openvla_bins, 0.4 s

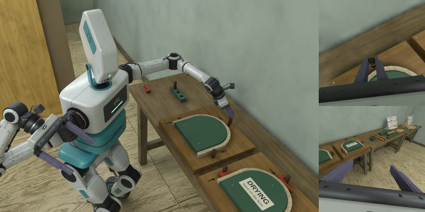R -272 171 985, 81 57 12, -34 63 -69, 128. L 414 48 1626, 54 63 56, 8 62 -78, 20. Base. Camera 1157, 3 -78 -62

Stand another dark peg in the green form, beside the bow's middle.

128 128 128 128 128 128 255 126 135 134 128 128 128 1 128 128 128
